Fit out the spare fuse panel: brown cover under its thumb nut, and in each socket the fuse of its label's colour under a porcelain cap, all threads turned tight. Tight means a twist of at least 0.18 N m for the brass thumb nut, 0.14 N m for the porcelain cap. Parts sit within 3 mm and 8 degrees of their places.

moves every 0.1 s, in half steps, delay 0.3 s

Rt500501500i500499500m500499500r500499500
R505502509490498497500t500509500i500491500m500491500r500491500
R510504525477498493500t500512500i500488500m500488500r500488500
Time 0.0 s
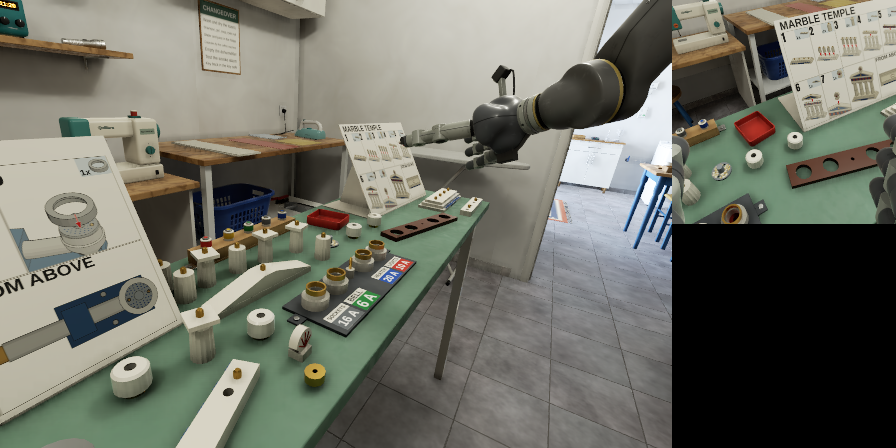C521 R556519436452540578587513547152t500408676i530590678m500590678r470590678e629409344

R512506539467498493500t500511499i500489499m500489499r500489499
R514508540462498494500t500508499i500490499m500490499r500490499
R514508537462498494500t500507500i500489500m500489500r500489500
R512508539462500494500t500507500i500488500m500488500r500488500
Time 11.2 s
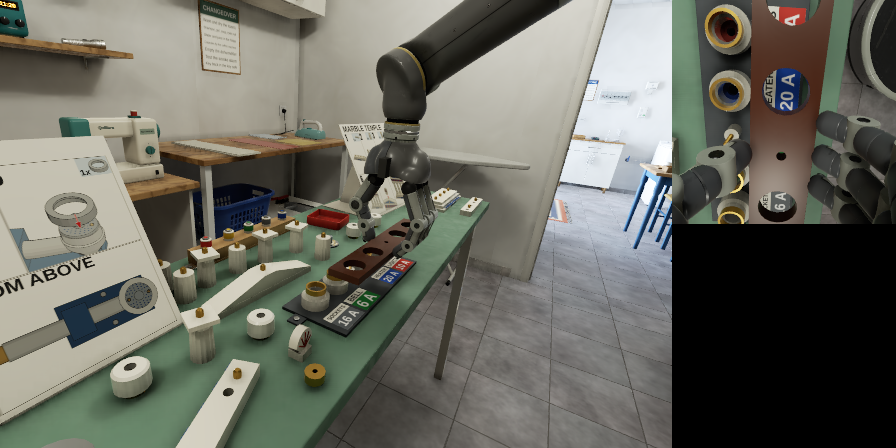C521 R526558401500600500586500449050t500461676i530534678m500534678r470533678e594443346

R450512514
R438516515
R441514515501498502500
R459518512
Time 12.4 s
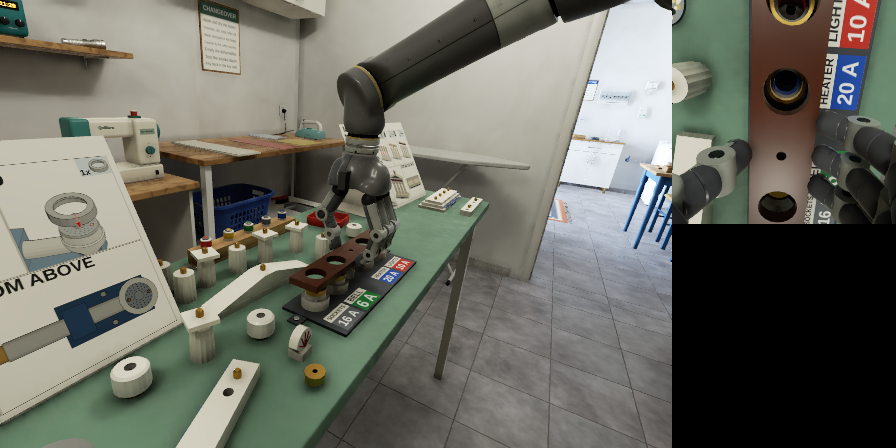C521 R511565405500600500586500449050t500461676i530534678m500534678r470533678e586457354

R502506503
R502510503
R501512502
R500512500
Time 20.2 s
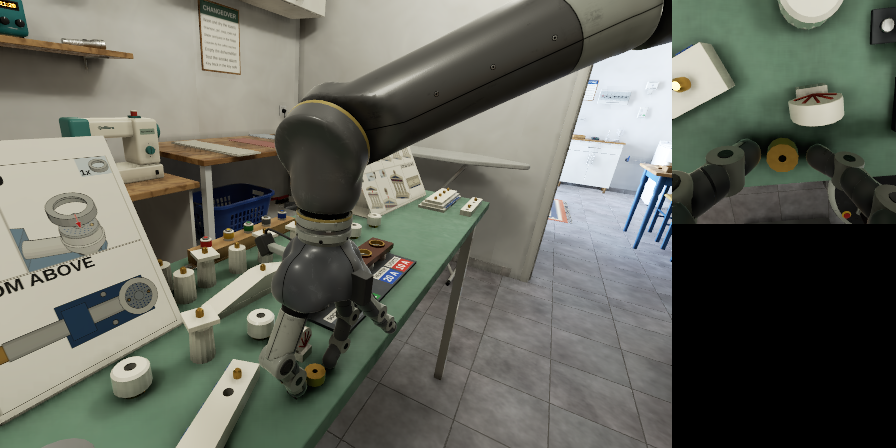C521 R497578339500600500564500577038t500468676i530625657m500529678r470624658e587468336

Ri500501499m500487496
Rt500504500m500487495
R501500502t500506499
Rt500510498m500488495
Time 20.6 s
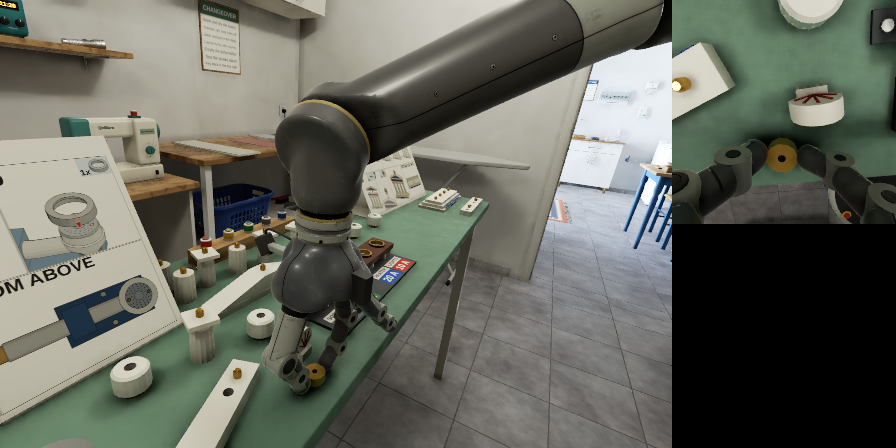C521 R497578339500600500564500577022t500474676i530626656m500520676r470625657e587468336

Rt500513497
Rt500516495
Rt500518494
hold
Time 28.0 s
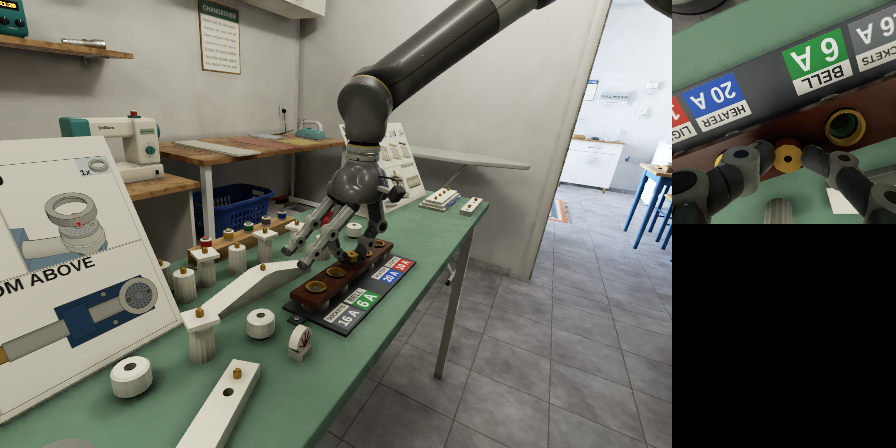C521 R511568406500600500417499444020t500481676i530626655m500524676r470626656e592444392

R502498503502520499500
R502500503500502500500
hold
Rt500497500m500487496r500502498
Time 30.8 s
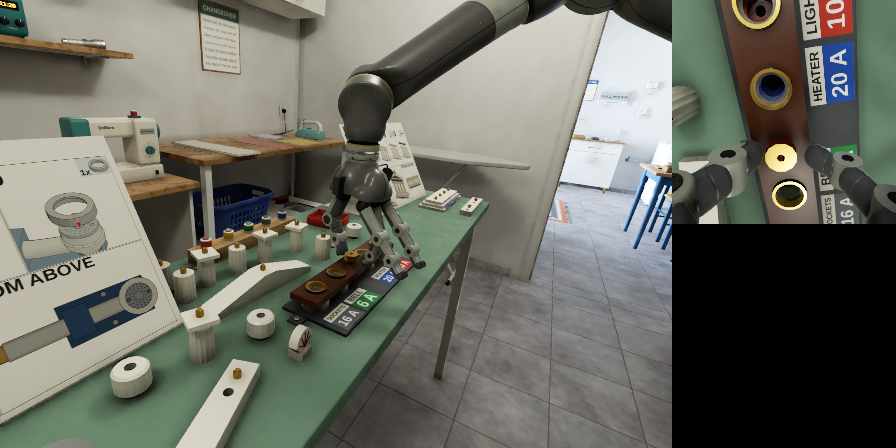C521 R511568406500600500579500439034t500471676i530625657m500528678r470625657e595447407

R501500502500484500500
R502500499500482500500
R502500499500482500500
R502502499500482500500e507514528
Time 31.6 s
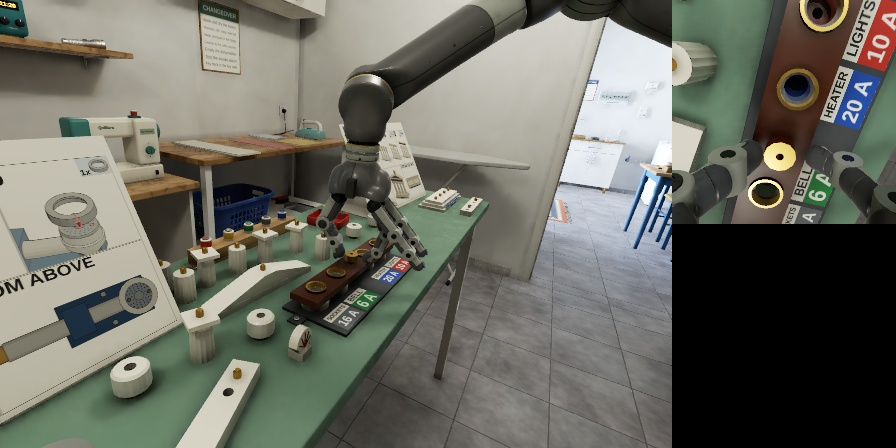C521 R511568405500600500595500470034t500471676i530625657m500528678r470625657e596449412

hold
hold
hold
Rt500507500i500502498m500494501r500502498
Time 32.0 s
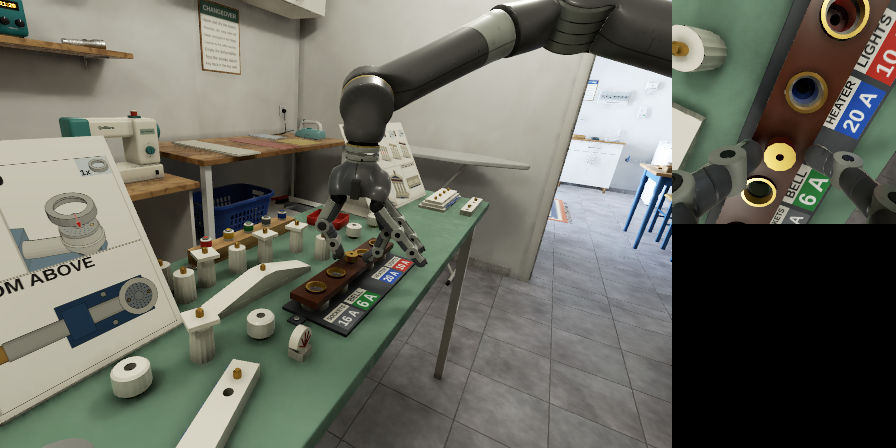C521 R511568406500600500598500482034t500470676i530625657m500528678r470625657e600459425

Rm500487496
Rm500487496r500502498
R500500500t500502500m500487496r500502498
Rt500507499m500487495
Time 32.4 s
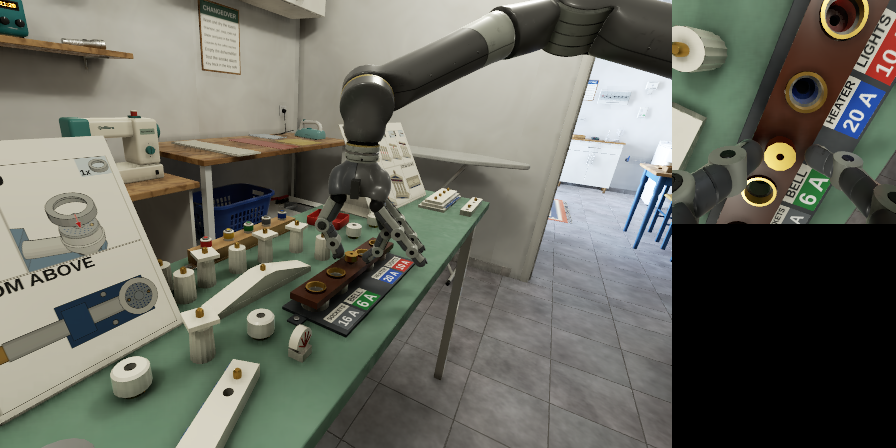C521 R511568406500600500598500481033t500471676i530625657m500527678r470625657e600460425

Rt500510499
Rt500513498
Rt500515497
Rt500517495
Rt500518493
hold
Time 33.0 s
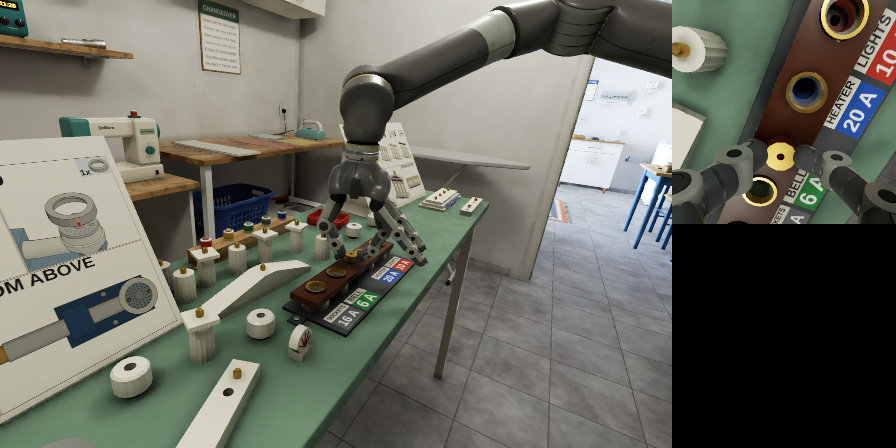C521 R511568406500600500598500481020t500475677i530626655m500518676r470626656e600460425

hold
R504500499500540500500
R504500499500582500500
R503500500500598500500
R503500500499600498500e499496496
R503500500500600500500
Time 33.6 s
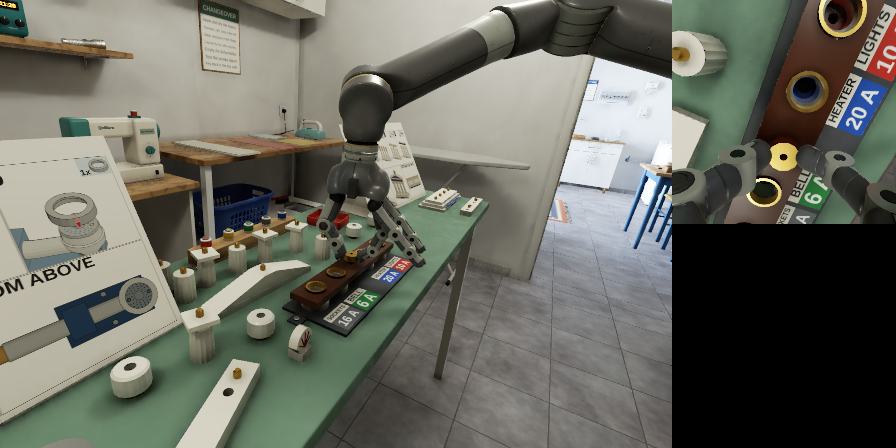C521 R511568406500600500597500478019t500478677i530626655m500520676r470626656e599459425

R501500502500598500500
R501500502500598500500
R500500500500598500500
R501500502500598500500e501494494
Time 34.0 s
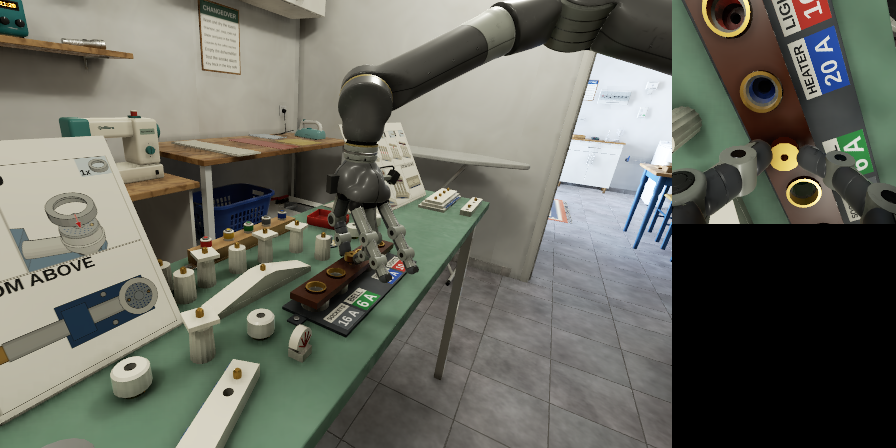C521 R511568406500600500549500413019t500478676i530626655m500521676r470626656e599458423

R500500500498596501500
R498500501500596500500
R498500501500598500500
R498500501500598500500
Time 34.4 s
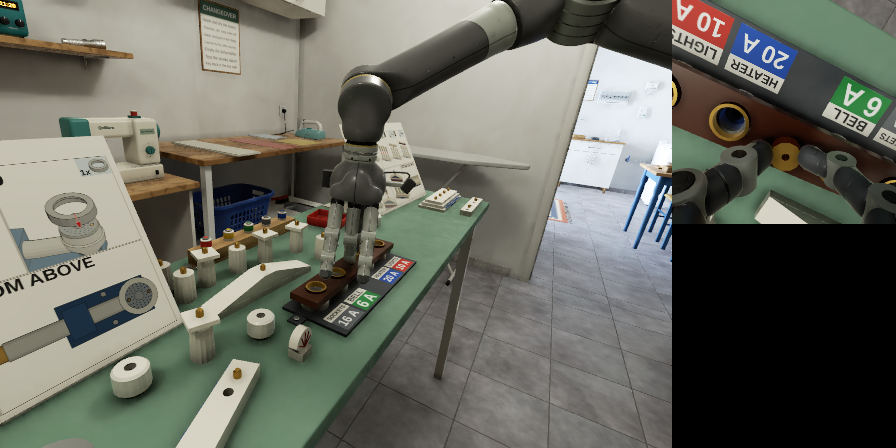C521 R511568406500600500476500403019t500479676i530626655m500522676r470626656e598456421

R500500503500596500500e498492491
R500500503500596500500
R500500503500598500500
R500500503500584500500
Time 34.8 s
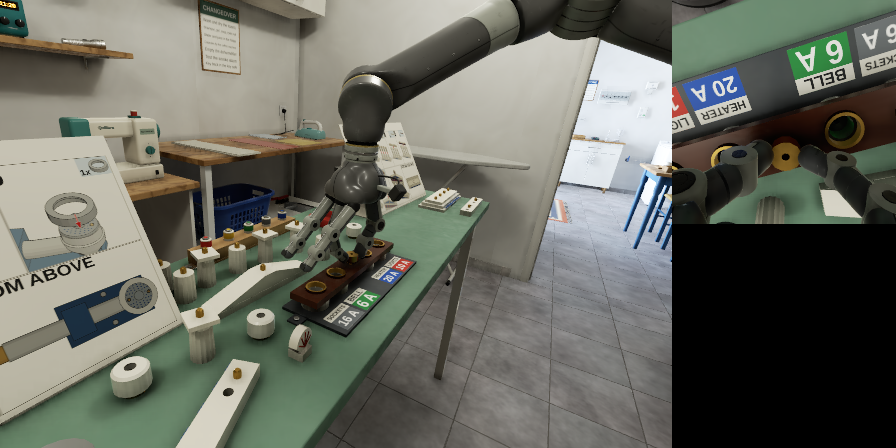C521 R511568406500600500422500437019t500479676i530626655m500522676r470626656e598454418

R500500503500546500500
R500500503500514500500
hold
hold
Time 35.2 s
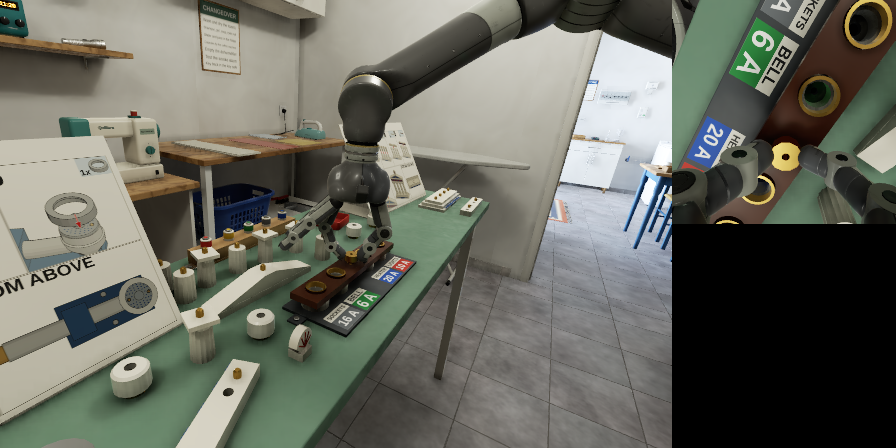C521 R511568406500600499401500512019t500479676i530626655m500522676r470626656e597451415

R499498506t500499500m500490497
Rm500497499r500501500
Rm500501500r500501500
Rt500500499m500503500
Rt500498499m500504500
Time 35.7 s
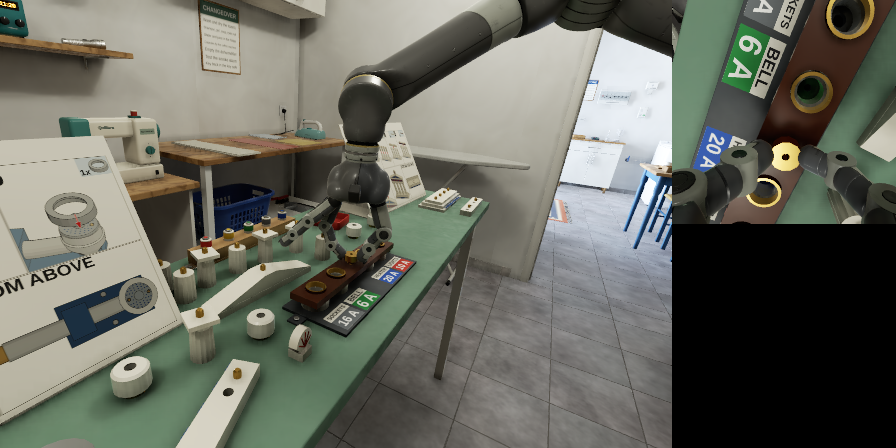C521 R511568406500600499402500519019t500479676i530626655m500522676r470626656e597451415

R501500502500492500500t500497499m500504500r500499501
R500500500500456500500t500497500m500502500
R502500499500418500500m500499500e504510515
R502500499501402502500t500496500i500499501m500499501
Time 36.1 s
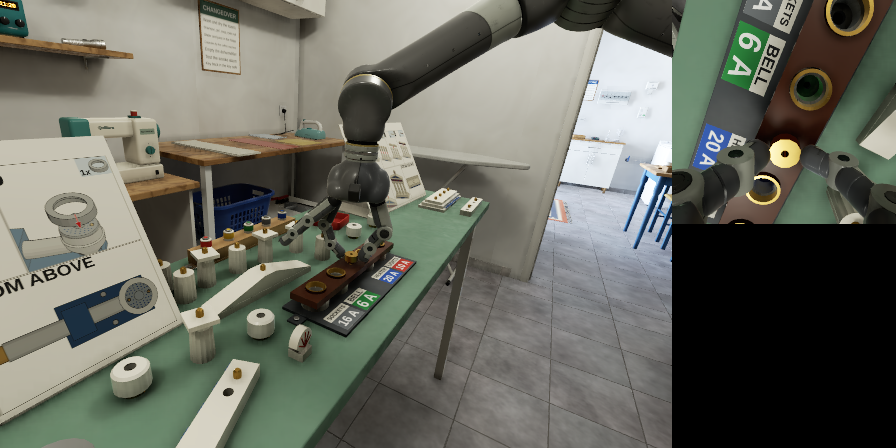C521 R511568406500600499402500519025t500476676i530626655m500524676r470625656e597451415

R500500500501402502500m500501501
R500500500502404499500m500501501e502516516
R499500498502404499500i500499501r500499500
R500500500500404500500m500501501
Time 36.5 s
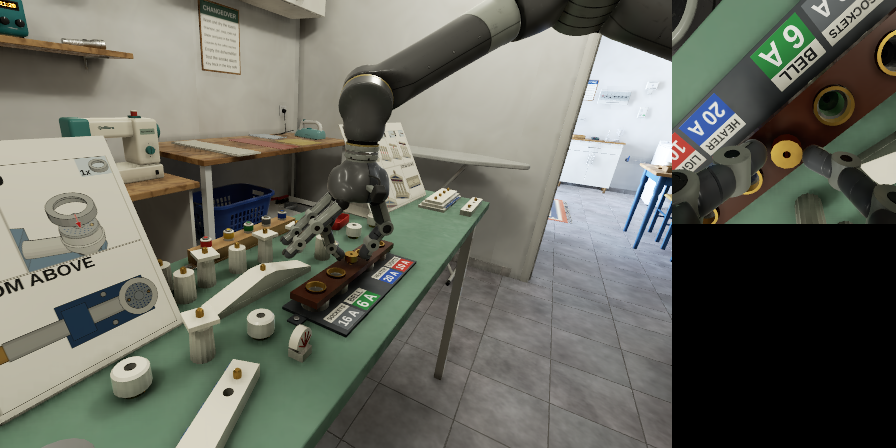C521 R511568406500600500406499467029t500473676i530626655m500526677r470626656e598452418

R502500499500402500500
R502500499500402500500
R500500500500404500500r500503497
R500500500500404500500r500503497e503512513
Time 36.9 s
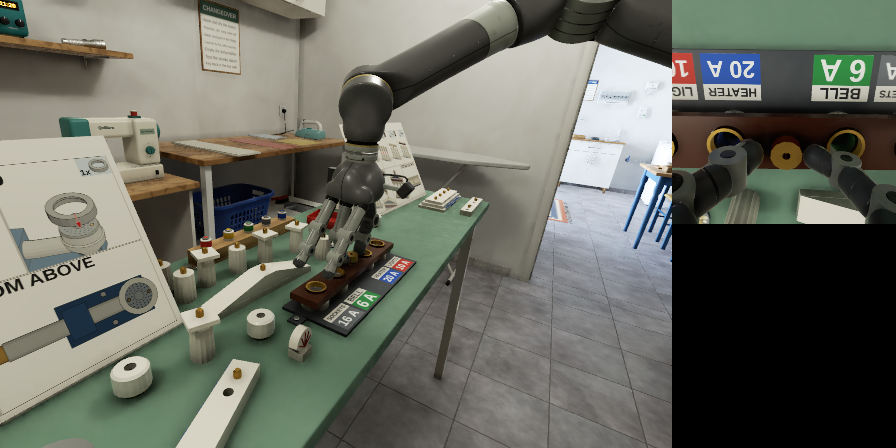C521 R511568406500600500453500412033t500470676i530625656m500527678r470622659e598455421

R500500500500404500500r500503497
R501502502500404500500r500503497
R500500500501404502500r500503497
R502500499501404502500r500503497e502508509
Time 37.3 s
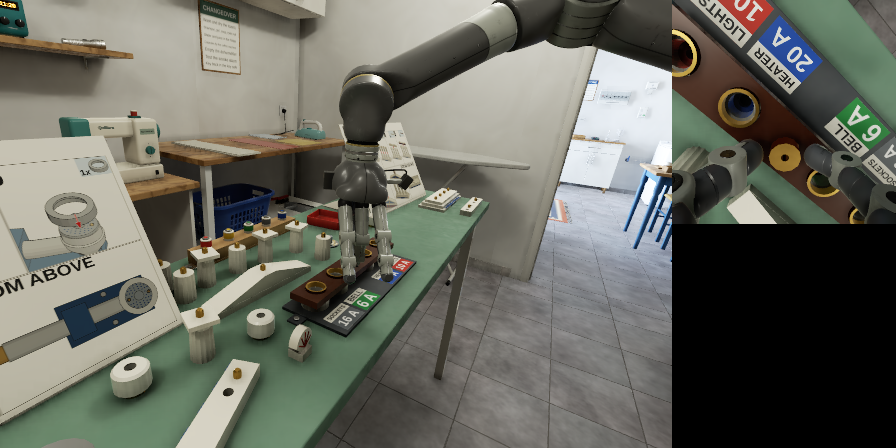C521 R511568406500600500517500401034t500470676i530625657m500527678r470619662e599457423

R502500499500402500500e504522518
R500500500500418500500r500505496e503526520
R498500501500458500500
hold
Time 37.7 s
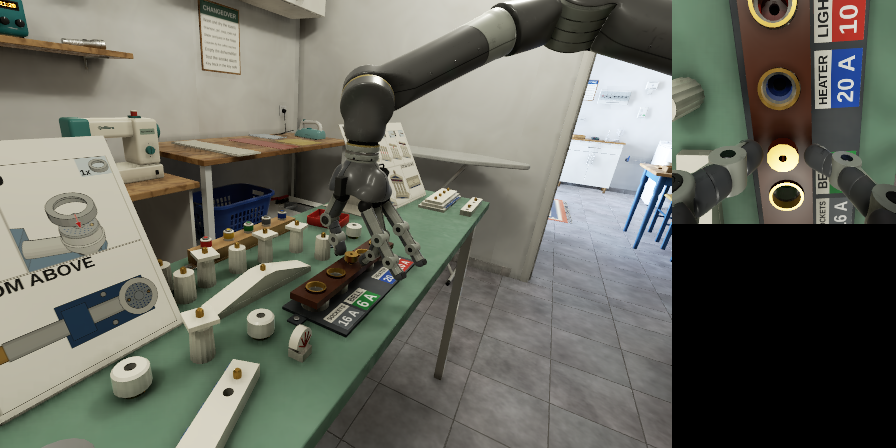C521 R511568406500600500579500439034t500470676i530625657m500527678r470617664e600459425

R500500497500500500500r500505496
Rr500505496
Rt500507500i500501499m500493501r500504496
Rm500487496r500504496
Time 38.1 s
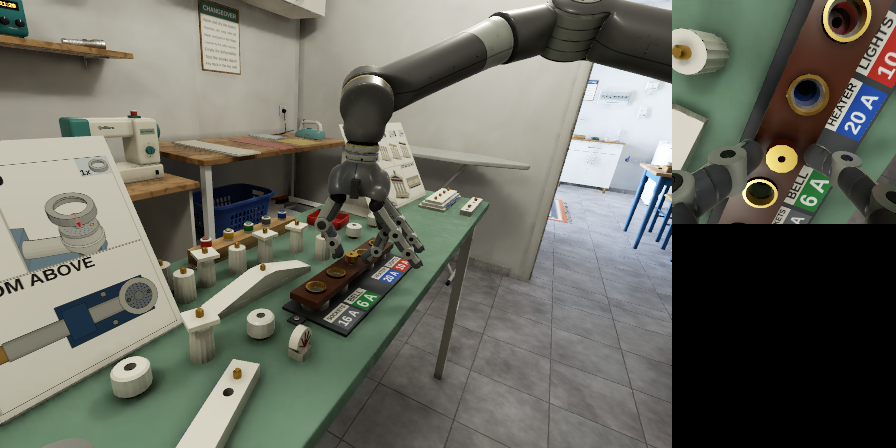C521 R511568406500600500598500482034t500470676i530625657m500527678r470620661e600462427

Rm500487496r500505496
Rt500505500m500487495r500505496
Rt500506499m500487495r500504496
Rt500509499r500500499
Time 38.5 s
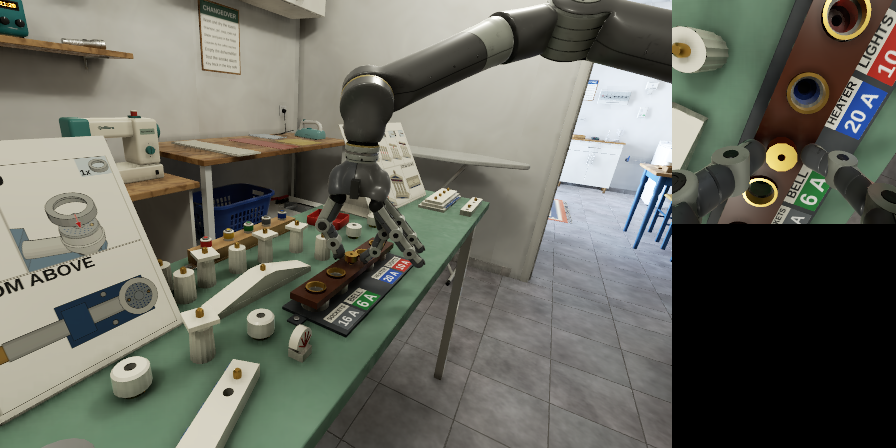C521 R511568406500600500598500482025t500474676i530626656m500522678r470622659e600462427

Rt500511498r500500499
Rt500512497r500503497
Rt500513496r500505496
Rt500514495
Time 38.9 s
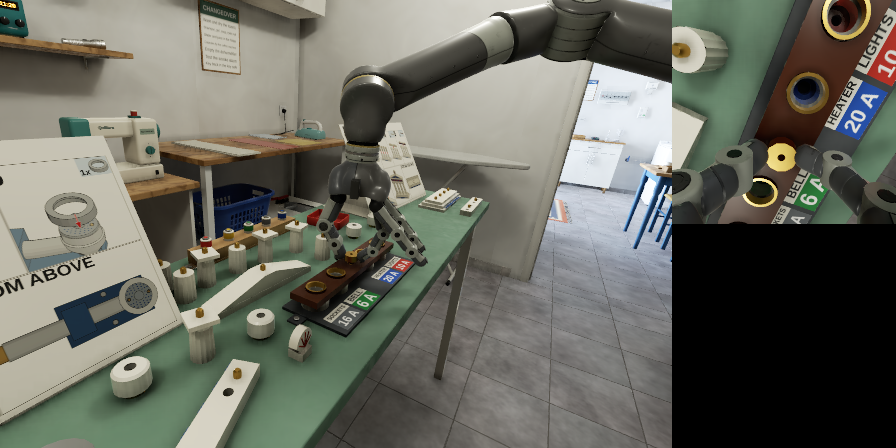C521 R511568406500600500598500481020t500475677i530626656m500519677r470625656e600462427

hold
hold
R503500500500542500500
R503500500500582500500
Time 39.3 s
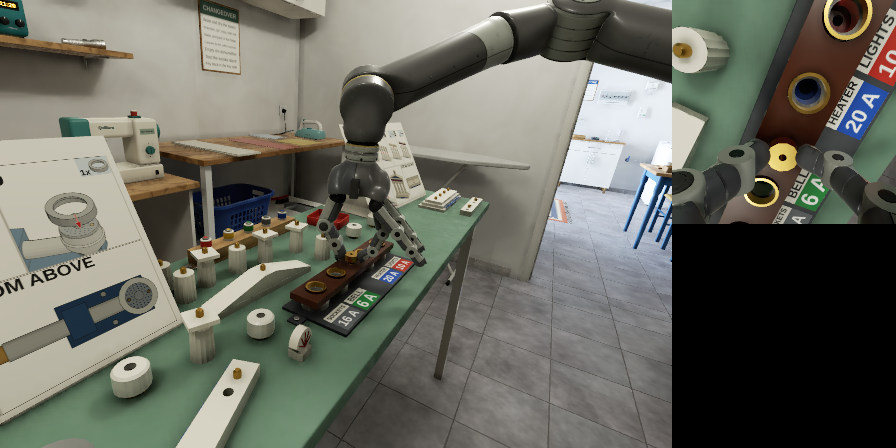C521 R511568406500600500598500481020t500477677i530626656m500519677r470626656e600462427

R503500500500596500500
R500500500499598498500e495482481
R500498500499598498500
R500498500500598500500
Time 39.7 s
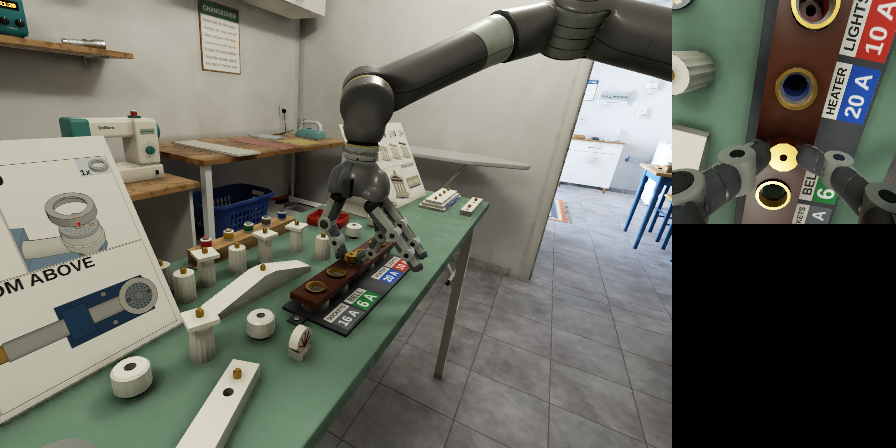C521 R511568406499600500588500453020t500477676i530626656m500520677r470628654e600461427

R500498500500598500500
R500498500500598500500e498494494
R500500500500596500500
R501498502500596500500
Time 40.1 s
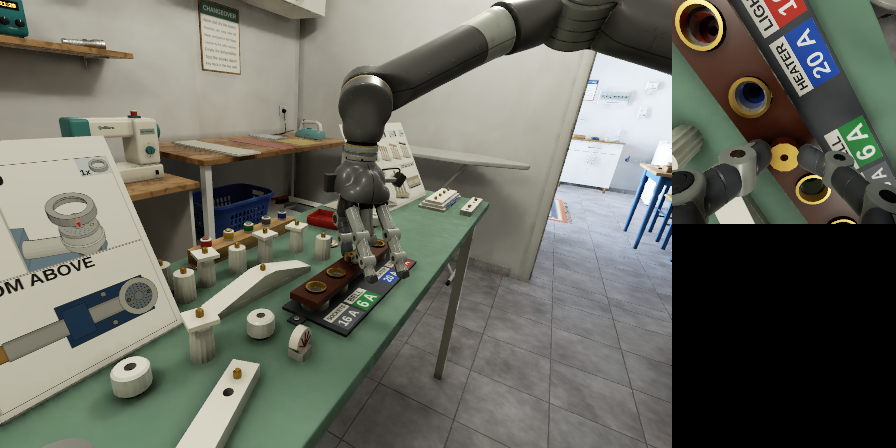C521 R511569406500600500532500405020t500478676i530626656m500521677r470628654e599458423

R498498501500596500500
R498498501500596500500
R500498503500598500500e498494491
R500500503500598500500
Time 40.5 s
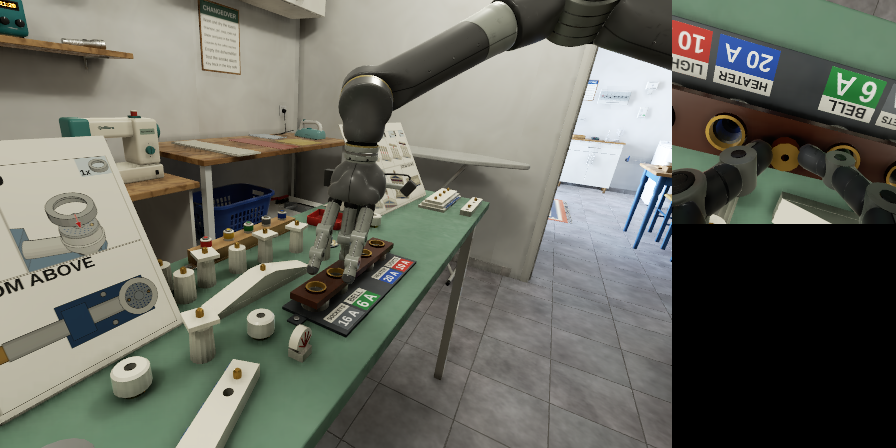C521 R511568406500600500459500409020t500478676i530626656m500521677r470628654e598456421

R500498503500596500500
R500498503500596500500
R500498503501584502500
R500498503501548502500
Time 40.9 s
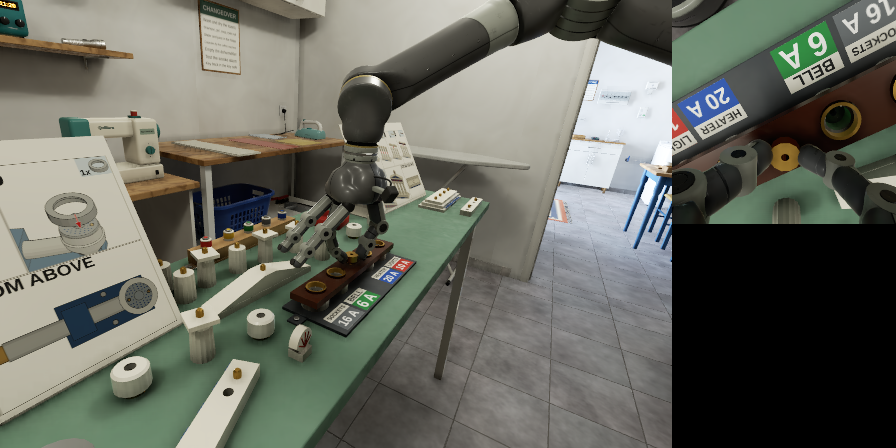C521 R511569406500600500408500461020t500478676i530626656m500521677r470628654e598454418

hold
hold
Rt500499500m500487496r500499501
Rm500494498
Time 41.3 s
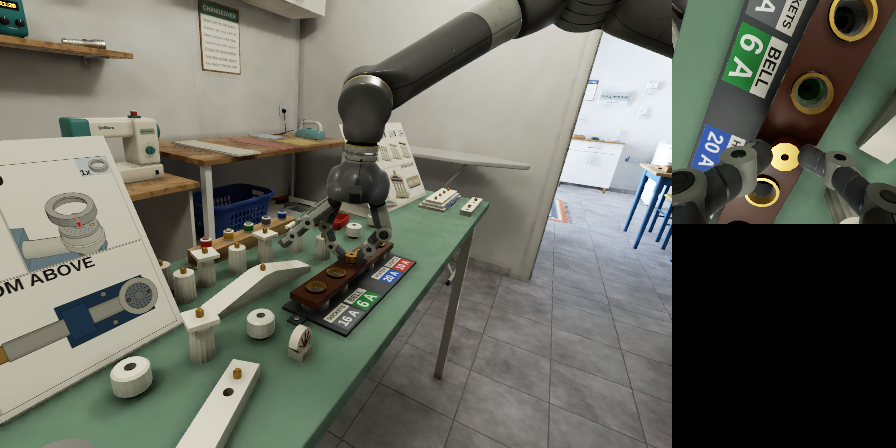C521 R511569406500600500402500518020t500478676i530626656m500521677r470628654e597452415

R501498504m500501500r500500499
Rt500500499m500503500r500500499
Rt500499499m500504500r500501499
R501500502500492500500t500497500m500504500
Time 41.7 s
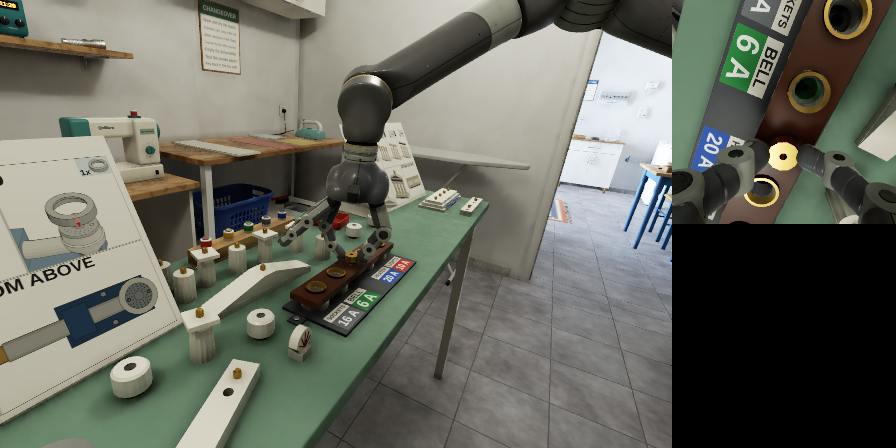C521 R510568406500600500402500519021t500476677i530626656m500520677r470627655e597451415

R500500500500458500500t500494500m500505500r500501500e503508513
R502500499500422500500i500499501m500503501r500498502
R502500499500406500500
R502500499500402500500t500499500r500498502
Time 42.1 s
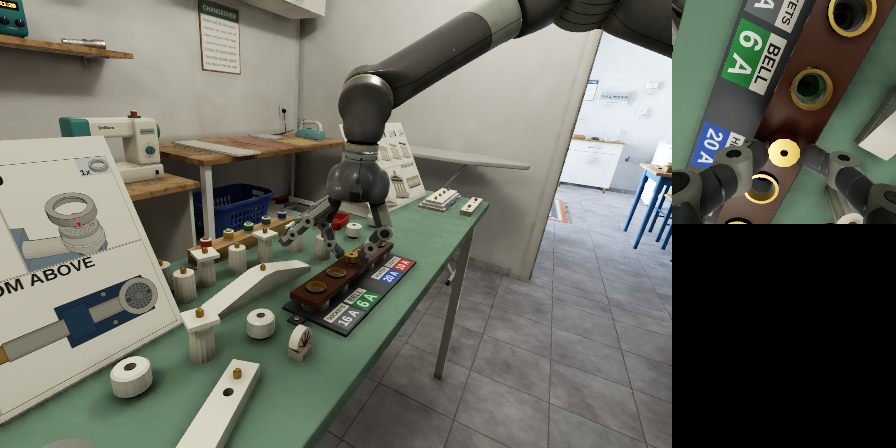C521 R511568407500600500401500512027t500474676i530626656m500525677r470628654e597451415

R502500499500402500500r500499501
R500500500502402499500e503514513
R500500500502404499500
R500500500500404500500
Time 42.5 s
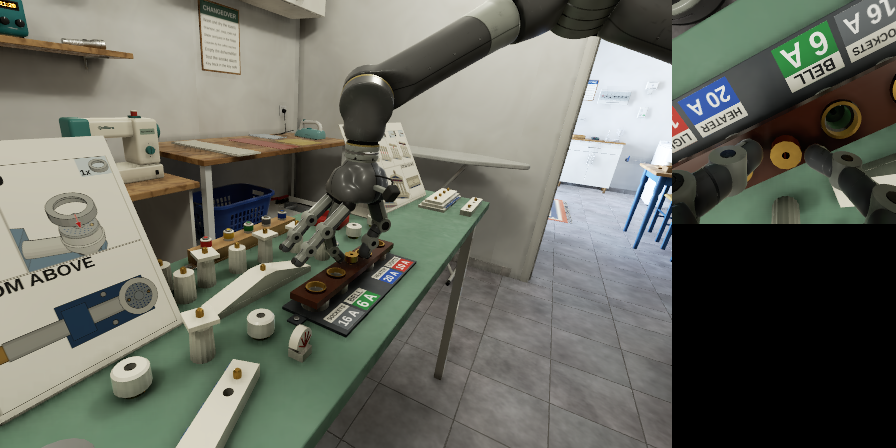C521 R511568406499600500417499444034t500470676i530625656m500527678r470626656e598453419

R500500500500404500500
R501500502500404500500
R500500500500404500500e503512513
R502500499500404500500
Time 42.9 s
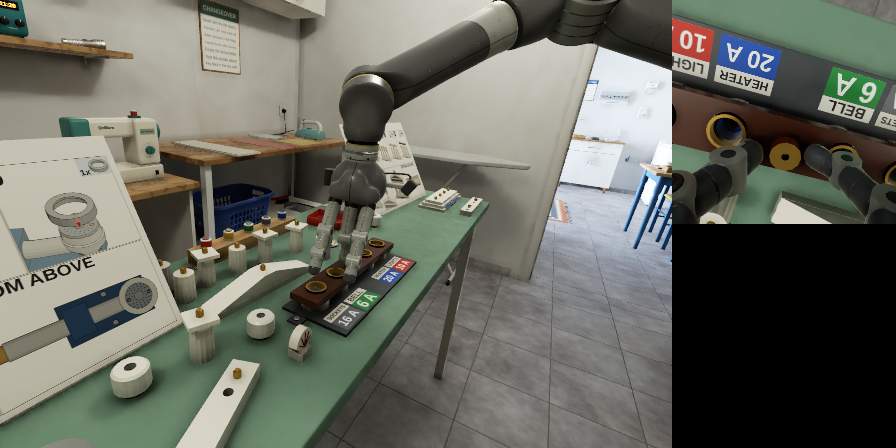C521 R511568406500600500478500403034t500470676i530625657m500527678r470625657e599456421

R502500499500402500500
R500500500500402500500
R500500500500404500500e502512509
R500502500501404502500e506522521
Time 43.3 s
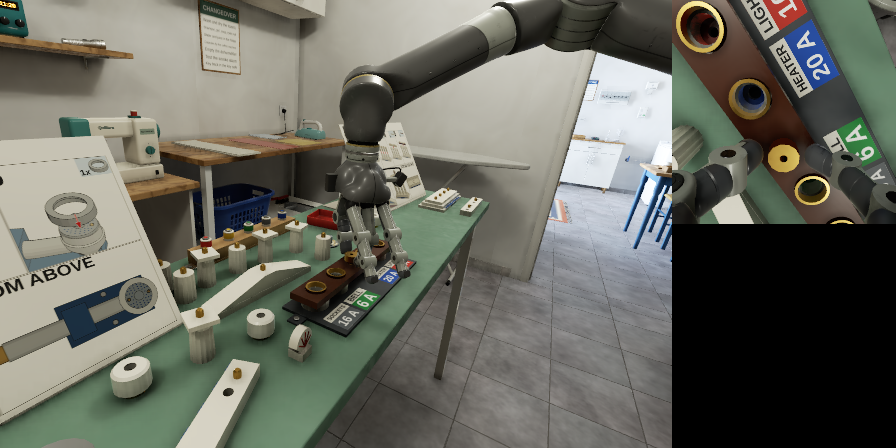C521 R511568406500600500550500413034t500470676i530625657m500527678r470625657e599458424

R500502500500416500500e505524519
R500498500500454500500
hold
hold
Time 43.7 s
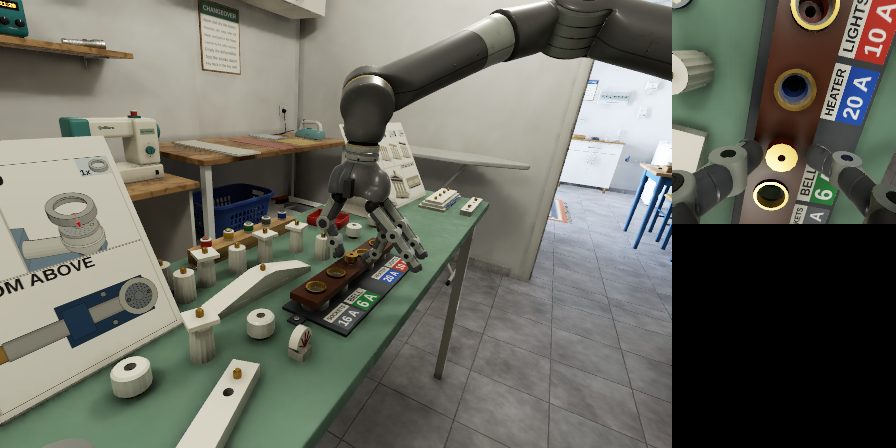C521 R511568406500600500595500470034t500470676i530625657m500527678r470625657e600461427

hold
R500500500500500500500t500507499i500501499m500494501r500502499
Rt500507500m500487496
Rm500487496
Rt500505500m500487496r500501499
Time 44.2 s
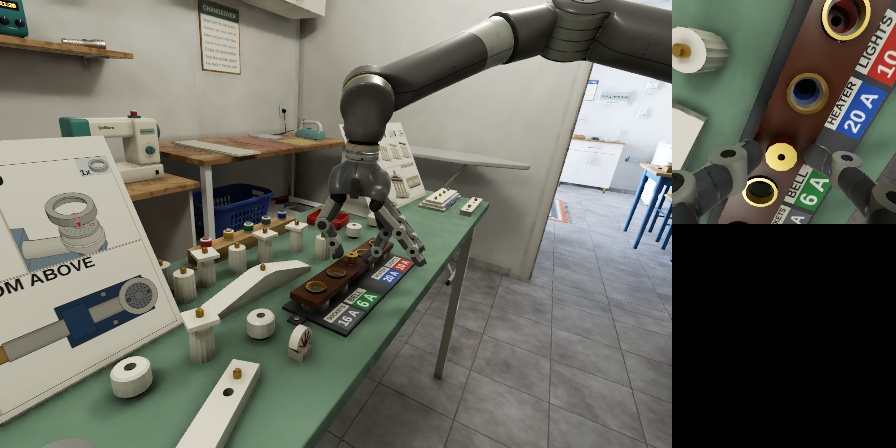C521 R511568406500600500598500482034t500470676i530625657m500527678r470625657e600462428

Rt500507499m500487495
Rt500509498
Rt500511497
Rt500512496
Rt500514495
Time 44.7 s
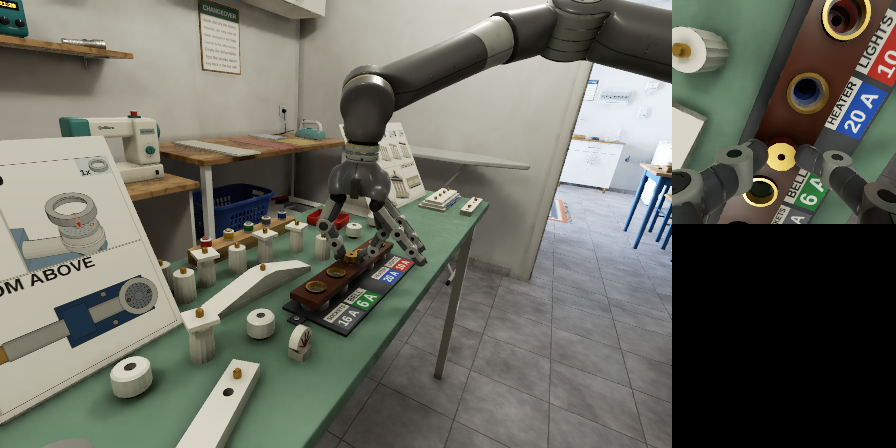C521 R511568406500600500598500482020t500475677i530626656m500519677r470627655e600462428

Rt500515494
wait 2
R503500500500542500500
R502500499500584500500
R502500499500598500500e495482484
R500500500500598500500
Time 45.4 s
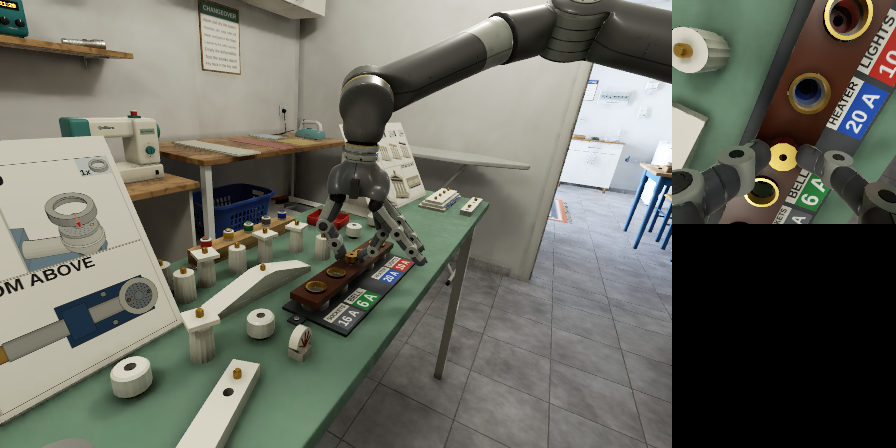C521 R511568406500600500597500478019t500477676i530626656m500520677r470627655e600462428

R500500500500598500500
R500500500500596500500
R500500500500596500500
R500500500500596500500
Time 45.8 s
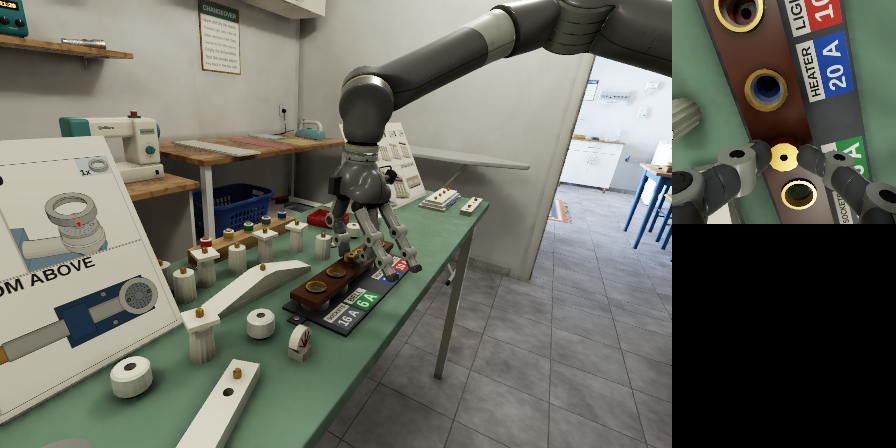C521 R511569406500600500564500423019t500478676i530626656m500520677r470627655e599459425

R498498501500596500500e499496496
R500500503500598500500
R500500503500598500500
R498500501500596500500
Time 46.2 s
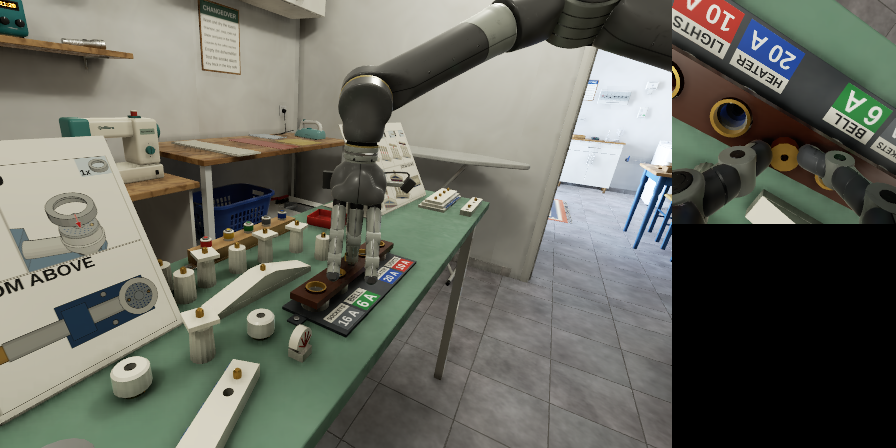C521 R511569406500600500486500401019t500478676i530626656m500521677r470627655e598457422

R500500503500596500500
R500498503500598500500
R500500503500598500500e500492490
R500500503501596502500
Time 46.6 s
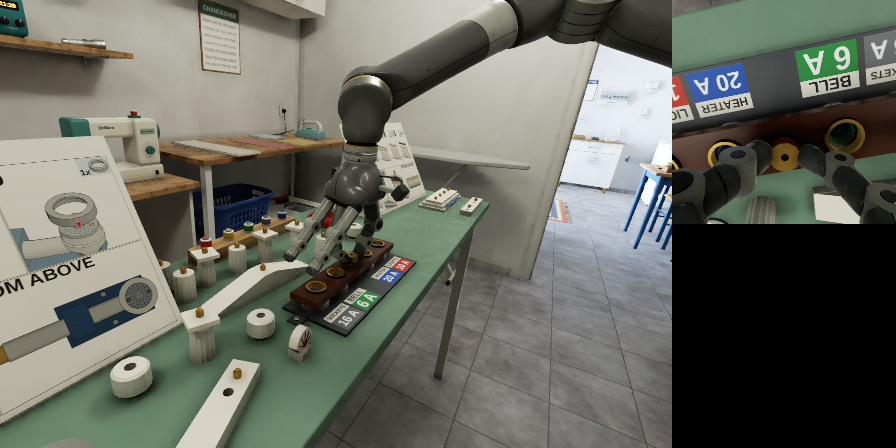C521 R511569406500600500422500437019t500478675i530626656m500521677r470627655e598455420

R501500504500584500500
R499500506500548500500
hold
hold
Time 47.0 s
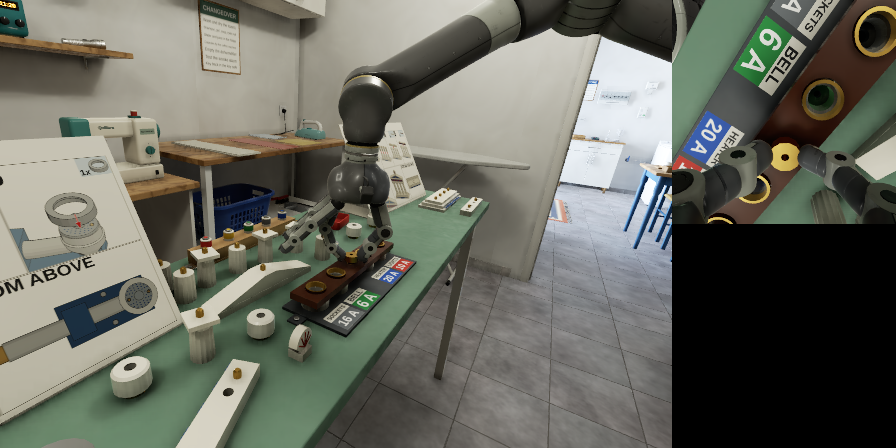C521 R511569406500600500400500497019t500479675i530626656m500521677r470627655e597453417

R501498504t500499500m500487495
Rm500494498
R501498504m500501500
Rt500500499m500503500
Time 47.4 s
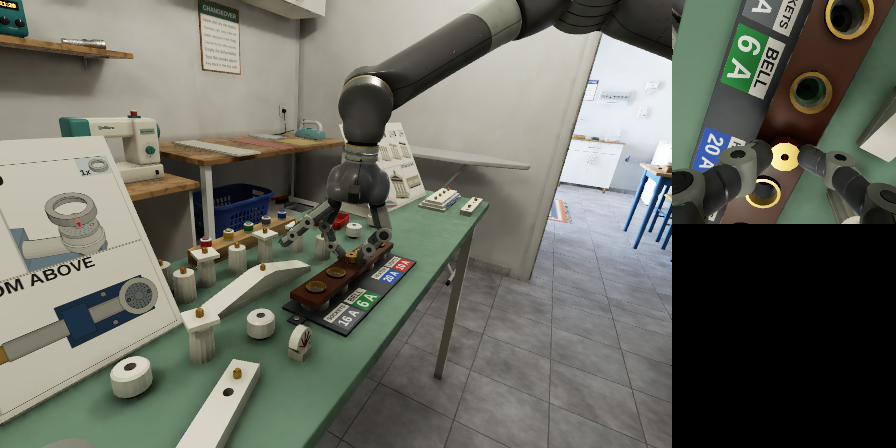C521 R511569406500600500402500519019t500478675i530626656m500521677r470627655e597452416

Rt500499499m500504500
R501500502500492500500t500497500m500504500
R500500500500458500500
R502500499500422500500t500498500m500501500e502512516
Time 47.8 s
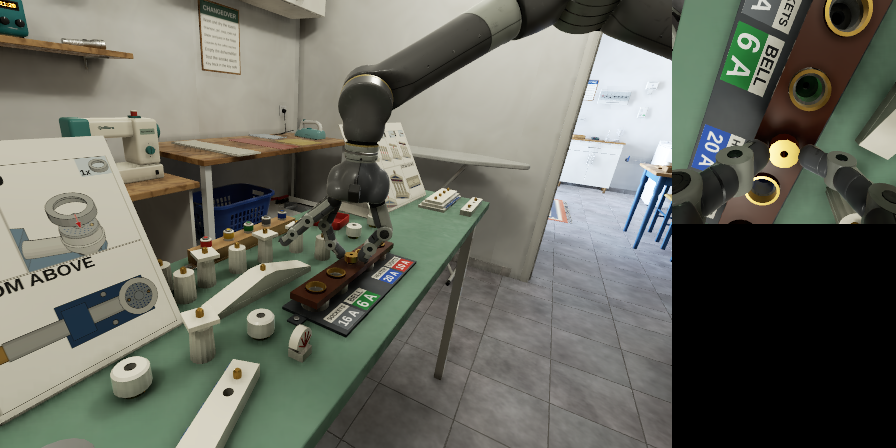C521 R511568406500600500402500519024t500476676i530626656m500523677r470627655e597452416

R502500499502406499500t500497500m500500501r500499501
R501500502502402499500t500497500i500499501m500501501
R500500500500402500500r500498501
R500500500500404500500
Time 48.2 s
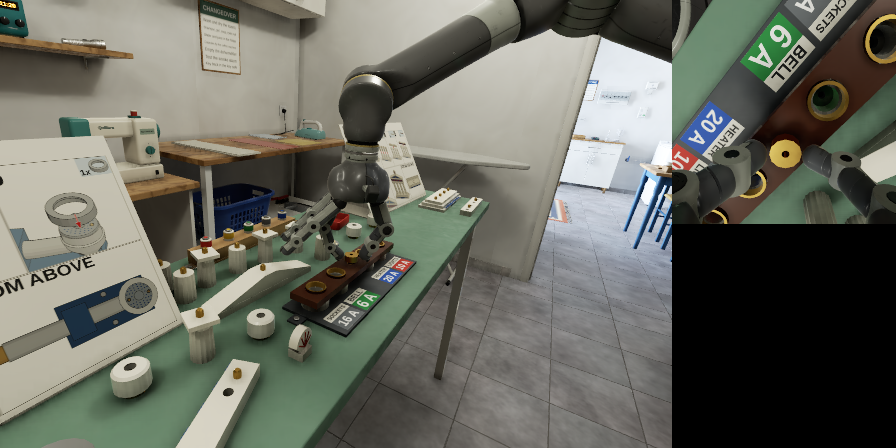C521 R511568406500600500402500478029t500473676i530626656m500526677r470627655e598453418

R500500500500404500500m500501500e501514514
R502500499500402500500r500502498
R500500500500404500500r500503497
R500500500500404500500r500503497
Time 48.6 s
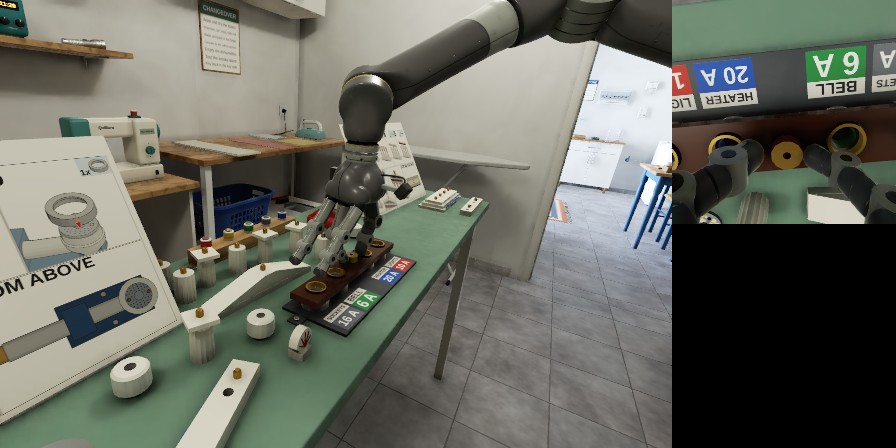C521 R511568406500600500443500418032t500471676i530625656m500526678r470621660e598455420

R500502500500404500500e505512514
R500500500500404500500r500503497
R500500500501402502500r500503497
R502500499501402502500r500506495
